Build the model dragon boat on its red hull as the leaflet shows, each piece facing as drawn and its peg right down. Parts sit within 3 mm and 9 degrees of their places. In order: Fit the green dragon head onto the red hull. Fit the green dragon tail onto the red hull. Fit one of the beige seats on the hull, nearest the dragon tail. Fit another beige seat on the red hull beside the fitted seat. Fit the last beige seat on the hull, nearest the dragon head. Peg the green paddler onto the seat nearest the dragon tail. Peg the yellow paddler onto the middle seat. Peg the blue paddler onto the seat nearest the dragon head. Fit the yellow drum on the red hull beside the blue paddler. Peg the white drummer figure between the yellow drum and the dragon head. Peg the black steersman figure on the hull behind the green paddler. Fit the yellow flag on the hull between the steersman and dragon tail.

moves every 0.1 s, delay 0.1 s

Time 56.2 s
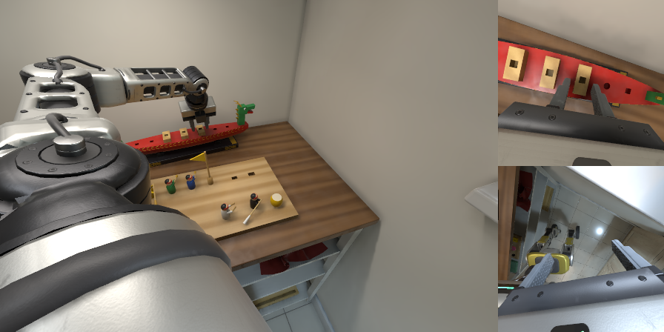C541 R579520226500600500582500443110e577477155 L454594413485591539592499538040e420529333 E552542

L491496460496474487500
L491499458495472487500
L490500457494471488506
L491500457494470489500
L491500457494470490500e482500474
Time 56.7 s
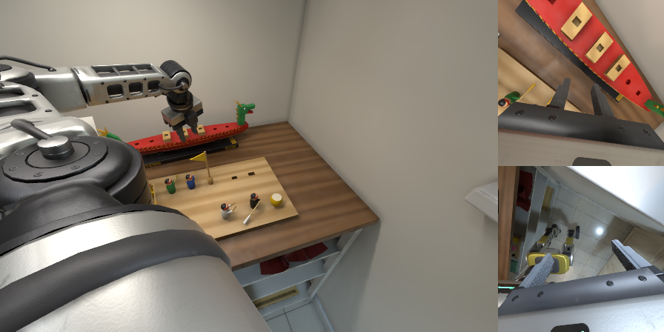C541 R579520226500600500582500443110e577477155 L449589390490596526560485579046e408527321 E552542

L490501457493471491500e483502473
L490502457493471492500e485500473
L491503457493470493500e487498473
L491503458492470494500e488499473
L491506459492472495500e489500472
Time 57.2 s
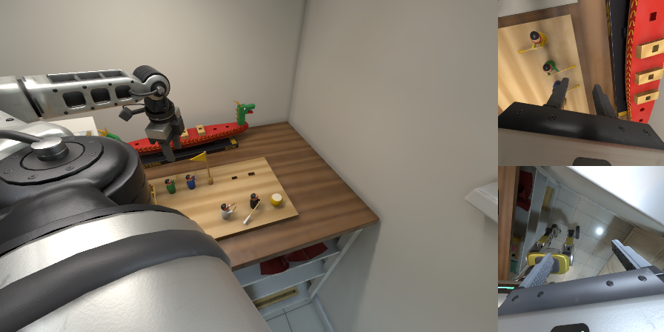C541 R579520226500600500582500443110e577477155 L443590366496599510505490599046e399526306 E552542

L492510463493475496500e491499474
L495514476496485498500e495499484
L498516491e498501495
L499511499
L500504500
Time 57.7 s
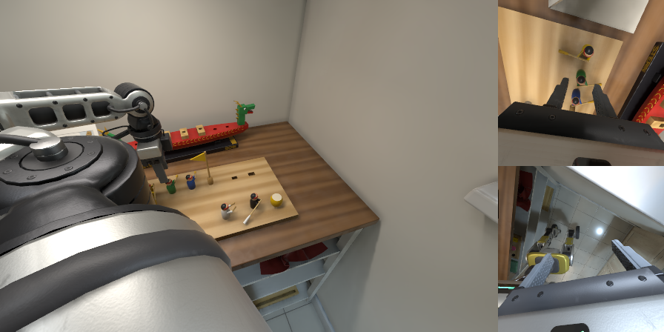C541 R579520226500600500582500443110e577477155 L440595351500600501470500595046e396527296 E552542

hold
hold
L500508501
L500517502
L500524501499499501500
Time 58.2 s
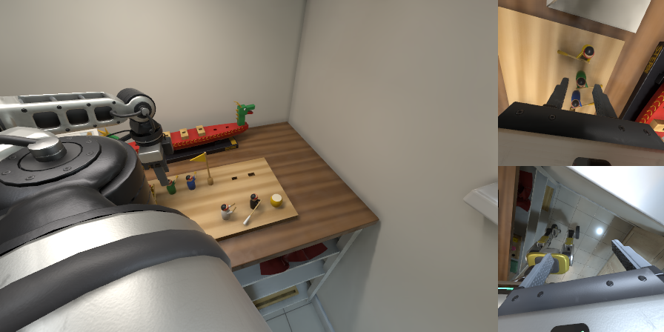C541 R579520226500600500582500443110e577477155 L440598351500600500470500595046e396528296 E552542

L500527500
L500523500500500500500e501505505
L499515500
L500507500
hold
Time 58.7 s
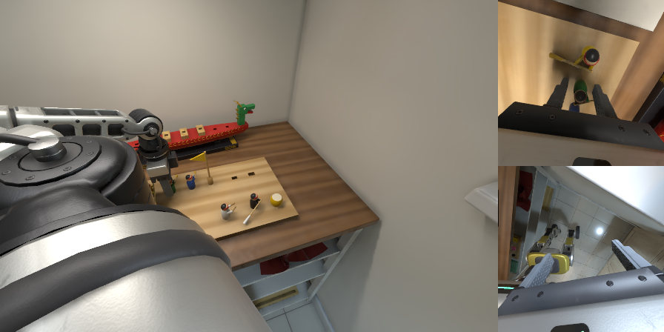C541 R579520226500600500582500443110e577477155 L440610351500600499470500595046e397529300 E552542

hold
L500500500500500500460
L500500500500500500460
L500500500500500500460
hold
L500500500500500500460
hold
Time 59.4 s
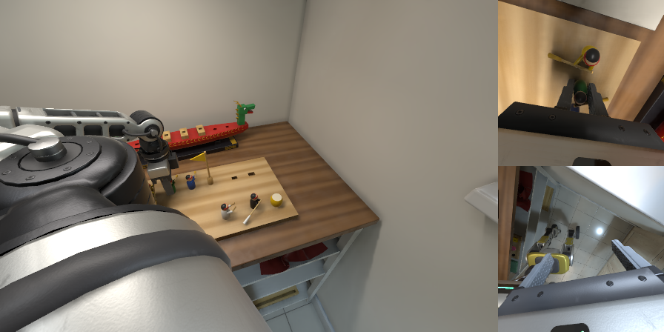C541 R579520226500600500582500443110e577477155 L440611351500600500470500595023e397529300 E552542

hold
hold
L500494500
L499488501
L498480507
L495475516
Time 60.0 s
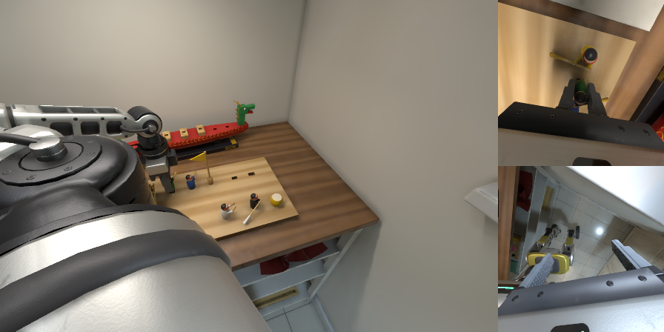C541 R579520226500600500582500443110e577477155 L440607352500600500470500595023e397528300 E552542

L491475529500499500500e503502509
L488477539500498500500e507503518
L487479543500498500500e510503524
L486481544500498501500e512503526
L486482544
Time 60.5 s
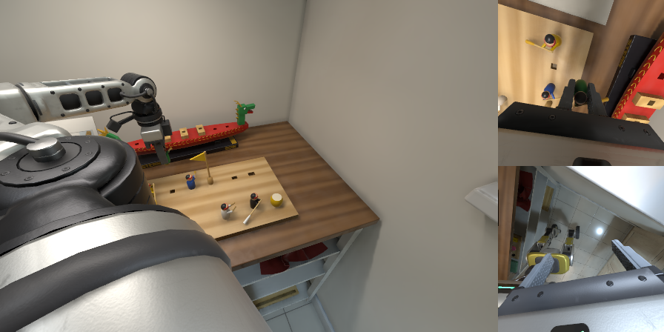C541 R579520226500600500582500443110e577477155 L434594371500600499467501594023e400528306 E552542

L486483544501499500500
L486484545501498500500
L486485546
L486490545501499501500
L487495540501499501500
